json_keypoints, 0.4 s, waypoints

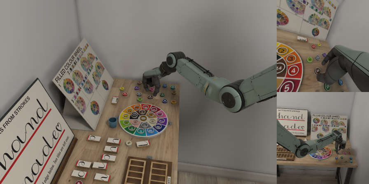R 577 -494 49, 0 0 -100, 80 -59 0, 21, tips 19 28 148, 20 84 150, 8 53 89, -13 49 80. Base. Camera 475 568 815, 13 -80 -59, -99 -17 2
{"arm": {"points": [577.2, -493.8, 169.3, 560.6, -481.8, 49.3, 593.5, -506.2, 49.3], "thumb": [19.4, 28.1, 148.4], "index": [19.8, 83.8, 149.9], "middle": [7.9, 52.5, 89.4], "ring": [-13.4, 48.6, 79.7]}, "base": [0.0, 0.0, 0.000]}

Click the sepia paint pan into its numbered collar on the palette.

{"arm": {"points": [577.3, -492.9, 141.1, 560.8, -481.2, 21.1, 593.2, -505.1, 21.1], "thumb": [19.4, 28.2, 148.4], "index": [19.9, 83.0, 149.8], "middle": [8.1, 52.7, 89.7], "ring": [-13.4, 48.6, 79.8]}, "base": [0.1, 0.0, 0.000]}
